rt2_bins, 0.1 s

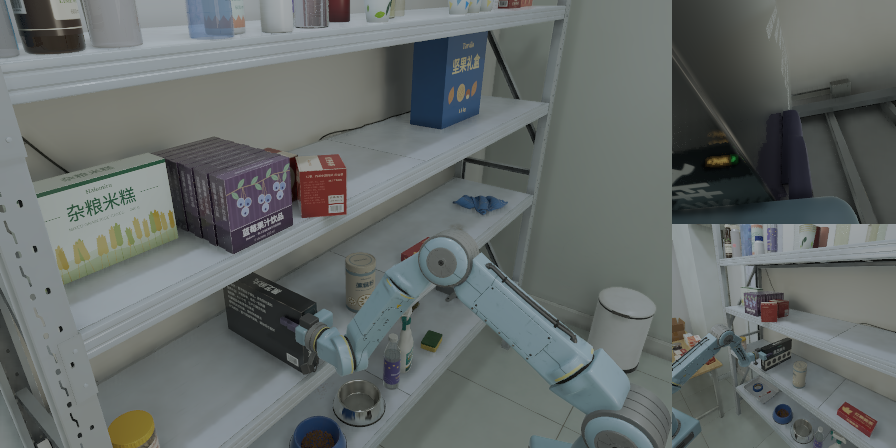R 760 -167 143, 93 -37 0, 37 93 1, 54. Base. Camera 335 718 869, 28 -86 -43, -95 -31 -2

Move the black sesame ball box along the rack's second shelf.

0 127 129 131 129 126 128 99 128 128 128
